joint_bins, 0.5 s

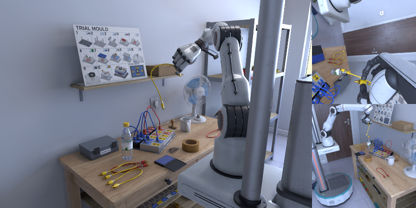R joints 50 31 62 -73 -144 72, 565 -299 479, 62 23 -75, -32 95 2, 2, tips 24 47 155, 31 77 156, 9 64 89, -14 62 79, -32 60 72. Torso joints 554. Base. Camera -250 762 641, 65 -71 -25, -74 -67 0

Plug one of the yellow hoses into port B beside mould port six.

128 127 130 127 129 127 0 129 128 127 128 128 128 128 128 128 128 128 128 128 128 128 128 184 66 128
